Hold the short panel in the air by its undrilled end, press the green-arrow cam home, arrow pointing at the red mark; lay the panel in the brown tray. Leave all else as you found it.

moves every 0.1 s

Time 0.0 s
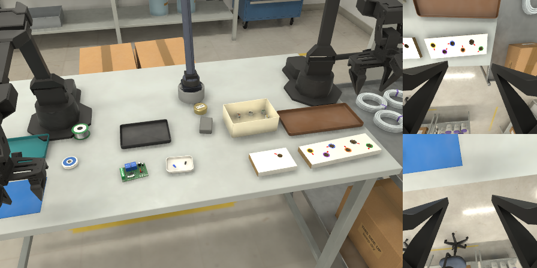C541 R401650364500600502598500520066 L615625438500600501598500520066

R501492498498500499500 L500495499498500500500
R504490500498499498500 L496496498
R510488503499498494500 L489497496497499499493
R521482509501496489500 L474501493496499497500
R532476516504494482500 L458506489494499496491
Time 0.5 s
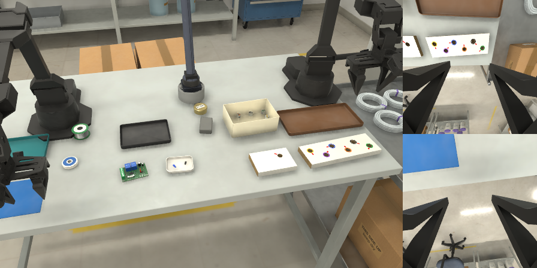C541 R403650365504600504597495522066 L613625437501600500598499522059

R542470522505492477500 L446513487493500495500
R550465525505492473500 L441518486492500496495
R554465527505492472500 L441523485492500496500
R556467529506493471500 L442528485491500497495
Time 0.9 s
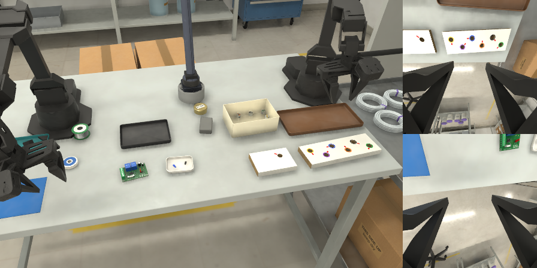C541 R417645372529595514590468528066 L595630433506600492597496524049

R557471531506494471500 L444535485491501498500
R557474531506495471500 L446540486490502499496
R557476531506496472500 L450544487491502500500
R558477531506497472500 L455547487491502500500
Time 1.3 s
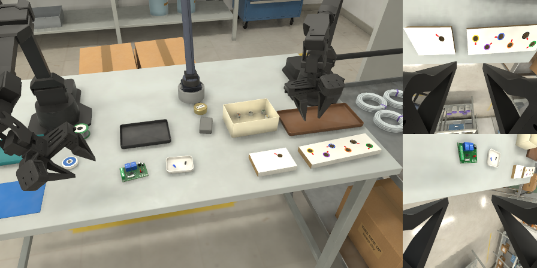C541 R435640381555580525575440528066 L577643429507598483597497525040

R558477531506499472500 L464548488493502501500
R557478532506500473500 L474545491495502501500
R556479531506502474500 L484538493
R555480530506503474500 L491529495
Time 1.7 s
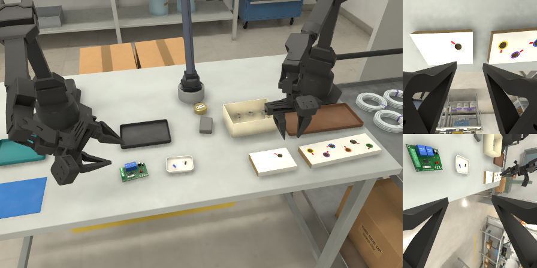C541 R453637391574558533554419522066 L567658426506597478597499523040

R555480529506504475500 L495520497498501500500
R554481528506505477500 L497511498
R554485527506506480500 L498505498
R553489527506505484500
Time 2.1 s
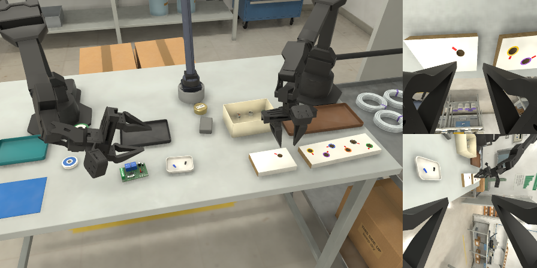C541 R470634401588535533533406513066 L566664425506597477597499523040

R545493523504504488500
R535496518503503493500
R522496510
hold
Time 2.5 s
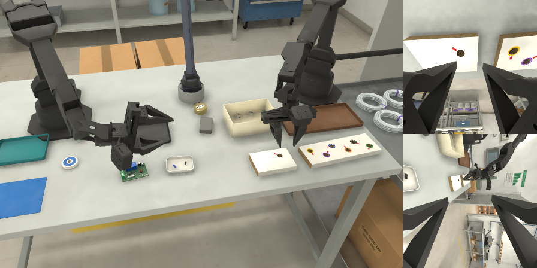C541 R483633407591526532524403508066 L566664425506597477597499523040

R505497500500501498500
R502497499
hold
L499501499500499501500
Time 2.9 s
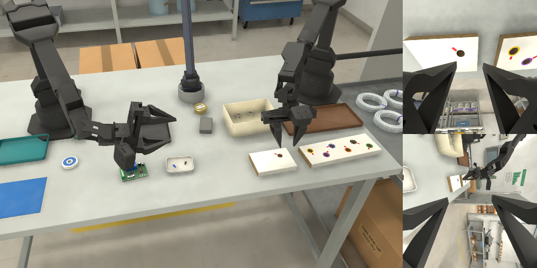C541 R484633408592525531524403507066 L566664425506597477597499523040

L500504499501497502500
L501510499502494504500
L503514499503491506500
L503517499503491505500
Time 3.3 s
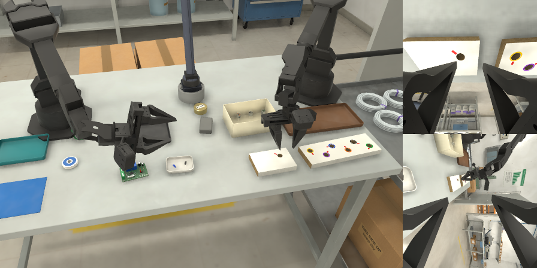C541 R484633408592525531524403507066 L566667425505598480596501527040

L502517499
L500514499501497502500
L498509499
hold
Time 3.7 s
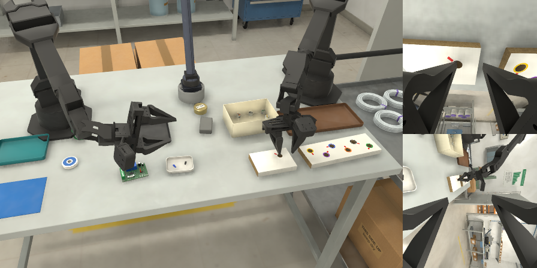C541 R484633408592525531524403507066 L566672425503598482595503532039

L499504500
L499503502501500501500
L498499504502500501500
L497500504504500502500
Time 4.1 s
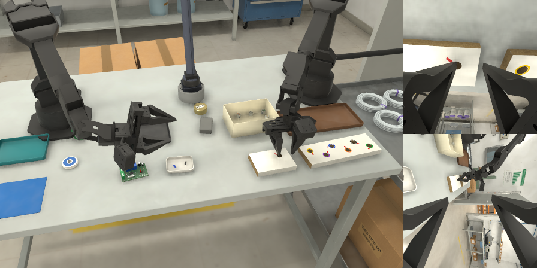C541 R484633408592525531524403507066 L567673425502598483594504533040

L497501502508501503500
L498501498510501504500
L499499493509500505500
L500499493507499504500
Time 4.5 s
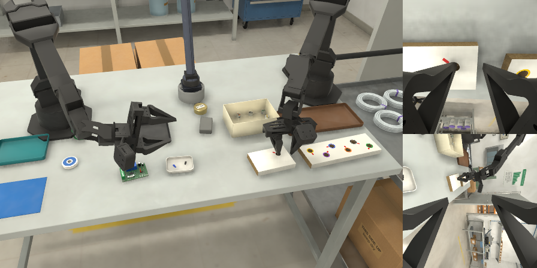C541 R484633408592525531524403507066 L566674427499600493595503531040

hold
hold
L501499495
L501499495500498501461
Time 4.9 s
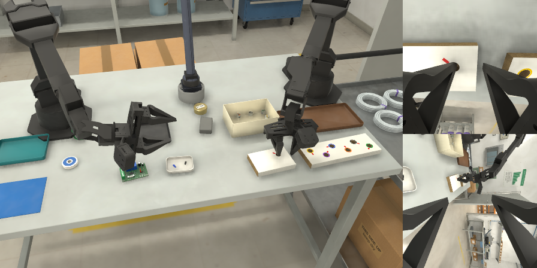C541 R484633408592525531524403507066 L566674426497600497595504531039

hold
hold
L503499496499499500500
hold
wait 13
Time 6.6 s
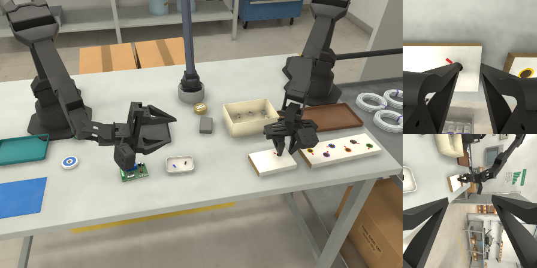C541 R484633408592525531524403507066 L565674426497600497595504532028

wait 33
L503495497
L502491496
L500481496
L498469496
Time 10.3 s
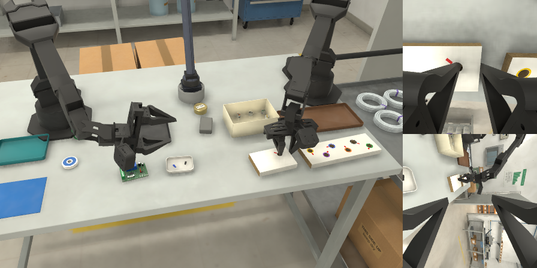C541 R484633408592525531524403507066 L566674426498600499595503532028

L492457495496500502500
L485447493493500504500
L477444493491501505500
L471447494491502506500
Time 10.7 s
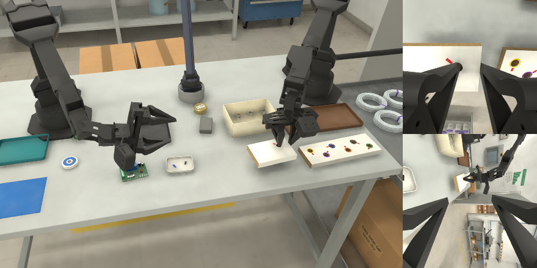C541 R484633408592525531524403507066 L562663426496600496594505532028

L466450495491502507500
R503495500 L463453495491502507500
R509495501 L460457495492502507500
R518496503498500497500 L458461495492502507500
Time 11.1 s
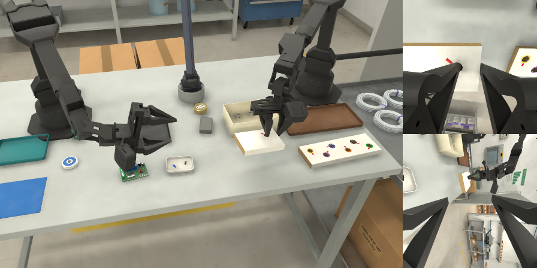C541 R484634408592525531524403507066 L552653425491599491595511530028

R524496505 L456466496492503507500
R526494505 L455472496493503507500
R520493503497500497500 L455479497494503507500
R513493499 L456484498495502507500
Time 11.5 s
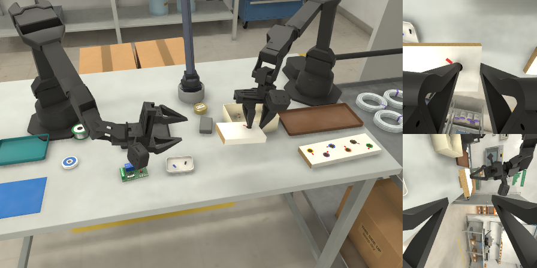C541 R491635410592524531523403508066 L538647425485598486595518526028

R507492497 L461486498496501506500
L467486498496501506500
L477488497
hold
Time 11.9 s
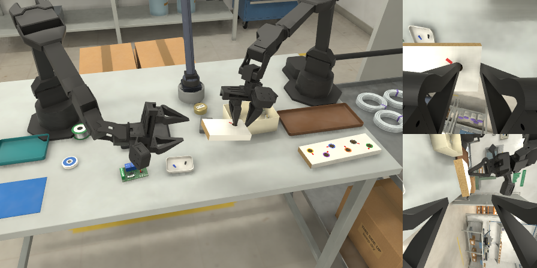C541 R492635410592524531523403508066 L530646426481597485594522525028

L492490496
hold
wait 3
R505494501498500497500
R508498504496500497500
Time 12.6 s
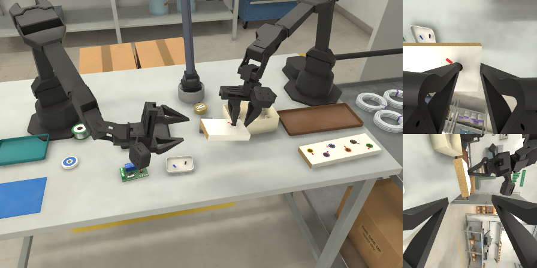C541 R492634410592524531522403509066 L529646426481597485594523525028

R513504511495500495500
R517511518494500495500
R520515522494500495500
R522515521494500495490
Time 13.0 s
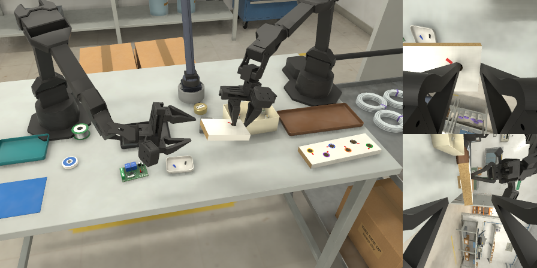C541 R497639415593521530517403516066 L529646426481597485594523525028

R524511517
R525507512498501497486
R526503508
R527498505498501497500
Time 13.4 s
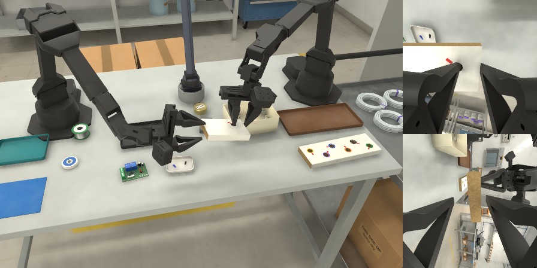C541 R504643420593521529516403517048 L529646426481597485594523525028

R524494503
R518493501498500497460
R512492499499500497460
R507492498499501498460
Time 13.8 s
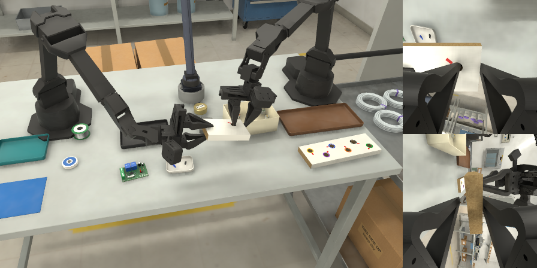C541 R509644421593520529515403518031 L529646426481597485594523525028

R505492497499501498500
hold
hold
hold
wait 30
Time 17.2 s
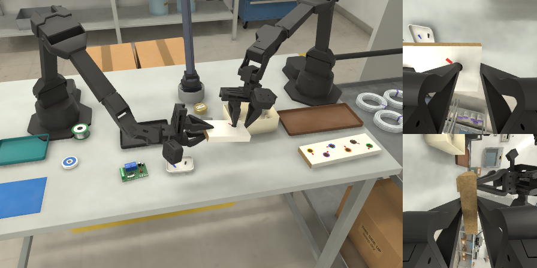C541 R509643421594519529515403518017 L530647425481597485594522526028

L494488498497501503510
L494488498497501503508
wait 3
L491487501
L491486501
L492482502
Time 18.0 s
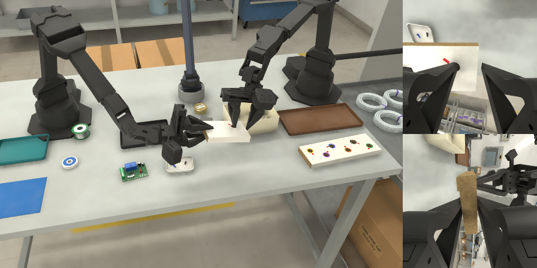C541 R509643420594519528514403518017 L530647425481597485594522525035

L494475503497500503497
L497465508500498502500
L501454513502496500491
L509447522507491498500
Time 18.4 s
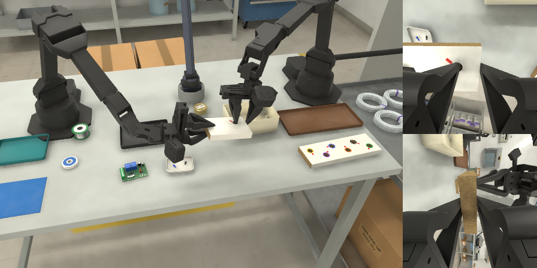C541 R511642423594518530514402516018 L531644428485598490594517529028

L517445532511485496492
L523449543514480493500
L530456550515476490485
L536466553515475486500
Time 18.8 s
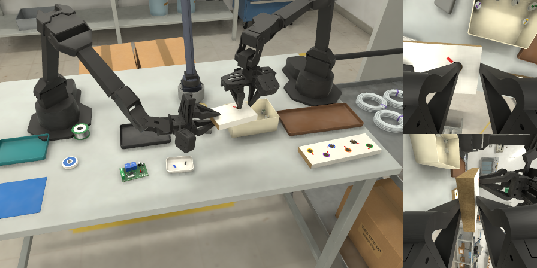C541 R514641432592516537511402517019 L534639440496600506589501545027

L542476554516474483490
R499490494499501498500 L499493499498500502490
L494497481494507506490
R496490480497504497500 L491497474
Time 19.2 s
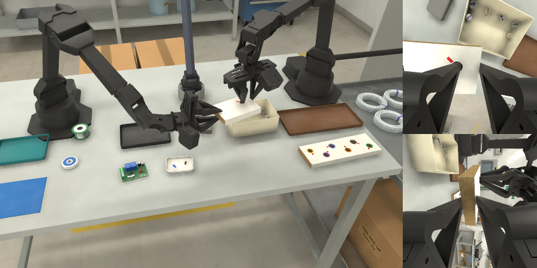C541 R515640435591516539511402515019 L536638446500599512585493552027

hold
L493492497497503503500
R501490501
R503489506498498497500 L493491499
R506487513499497497500 L492491499
R511483525500495496500 L492490498497503504500
R515480536501492495500 L491489498496503504500
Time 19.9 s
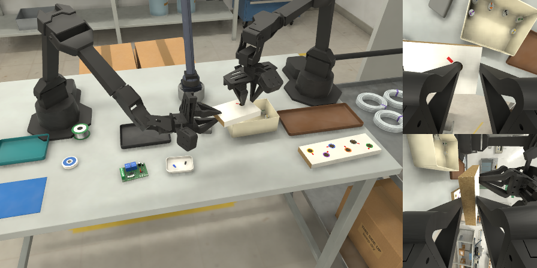C541 R515640433591516538511402516019 L536638445500599511585494552027

R518478544501491495500
R520476550501489494521 L490489499496502505500
R520477551
R518479550 L490488500
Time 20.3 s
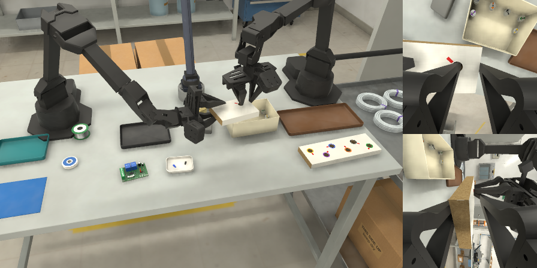C541 R519637444588513545507401515035 L535638445498599510586496550027

hold
hold
hold
R502489493501501496500
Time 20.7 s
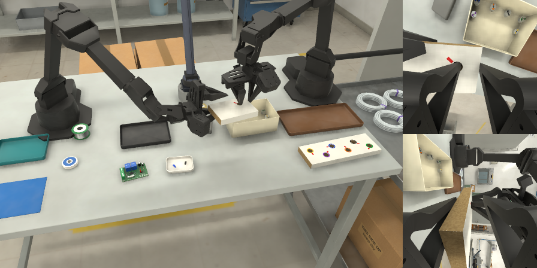C541 R520637447588513547507401515040 L535638445498599510587496550027

R501490493502501494506
R500493489504501493500
R499495484505501492500
R497496480
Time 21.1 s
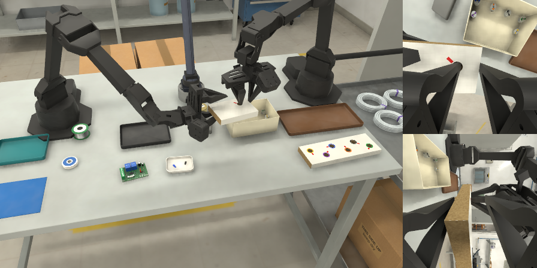C541 R519638444588506547502400510046 L535638445498599510587496550027

R497495478
R498492476
R498491476 L497489498
R499491479
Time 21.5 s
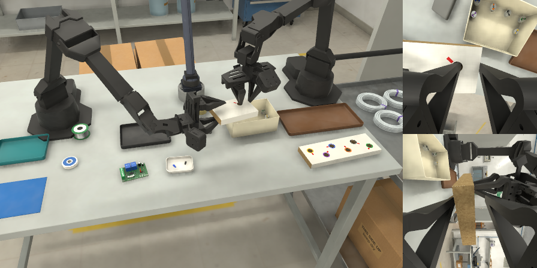C541 R518638437589504546501400508046 L535638445498599510587496550027

R500491484
R501491490499499498500
hold
hold
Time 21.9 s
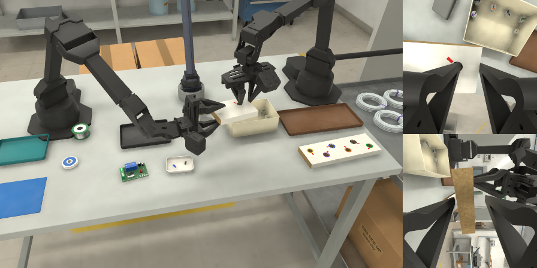C541 R517638434588505547501400508046 L535638445498599510587497550027

hold
R501492498499499498495
R500493498499498498490
R500494497499498499500
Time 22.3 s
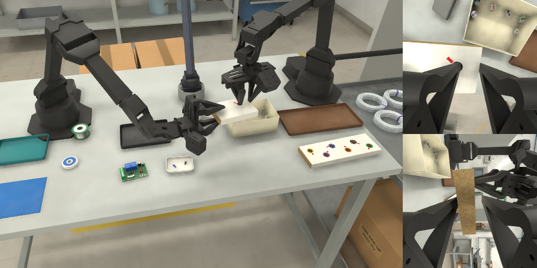C541 R517638435588505548501400508036 L535638445498599510587497550027

R500494497499498499464
hold
hold
hold
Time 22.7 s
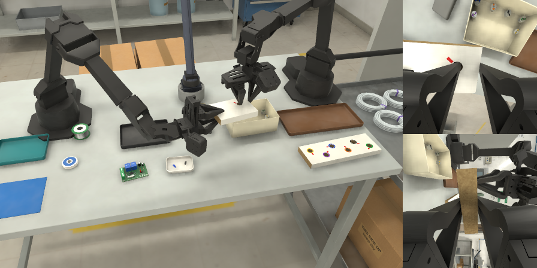C541 R517639435587506549502400508017 L534638445498599510586497550027

hold
hold
L497489498497500503510
L497489498497500503507
hold
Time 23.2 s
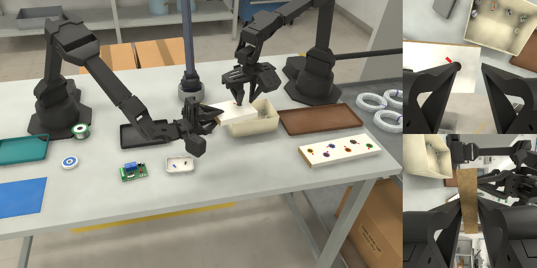C541 R517639434587506549502400508017 L535638444498600510586497550034

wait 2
L497488500
L497486500
L498483500
L499477500497501503500
L499470500
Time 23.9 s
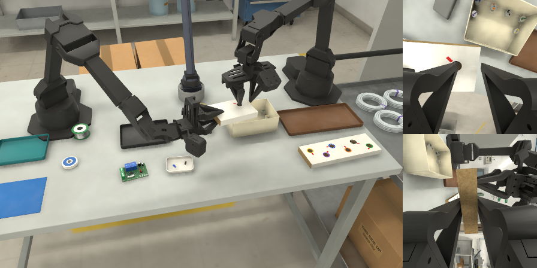C541 R517639434587506549502400508017 L535637444498599510586497550034

L500466499
L500465499
L500469499497500503500
hold
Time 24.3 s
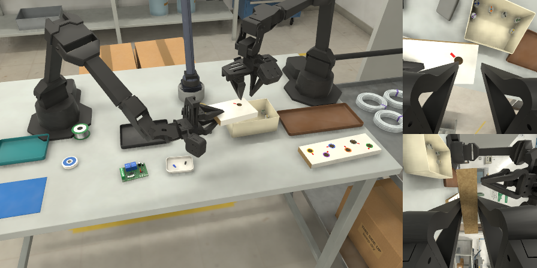C541 R517639434587506549502400508017 L535632444498599510587497550034

hold
hold
hold
R502491497498500498500 L503482503498498502497
R501491493497502499500 L507480509500496500491
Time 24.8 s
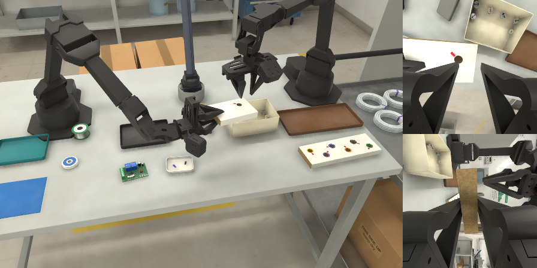C541 R517639434587506549502400508017 L535631444498599510587496550033

R500491485495504501500 L513480519503492496500
R498490477493506502500 L518483529506489494494
R496487470491508502500 L521492537508488491500
R494482467490509501500 L521500540509488489494
